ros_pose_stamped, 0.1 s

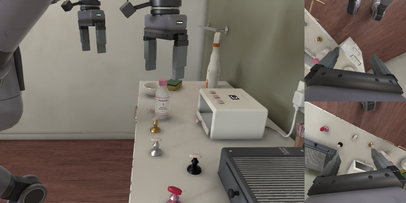R 408 -382 230, 0 0 -100, 7 100 0, 94. L 404 -27 237, -2 -5 -100, -6 100 -5, 94. Camera 43 -771 357, 60 71 -37, 76 -64 1
right_pose: {position: {x: 0.4077, y: -0.3821, z: 0.2300}, orientation: {x: 0.035, y: 0.999, z: 0.000, w: 0.000}}
right_gripper: {position: 0.0940}
left_pose: {position: {x: 0.4044, y: -0.0268, z: 0.2372}, orientation: {x: 0.031, y: -0.999, z: 0.024, w: 0.013}}
left_gripper: {position: 0.0940}

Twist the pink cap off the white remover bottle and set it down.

right_pose: {position: {x: 0.4098, y: -0.3775, z: 0.2290}, orientation: {x: 0.122, y: 0.992, z: 0.000, w: 0.000}}
right_gripper: {position: 0.0600}
left_pose: {position: {x: 0.4090, y: -0.0367, z: 0.2280}, orientation: {x: 0.105, y: -0.989, z: 0.088, w: 0.048}}
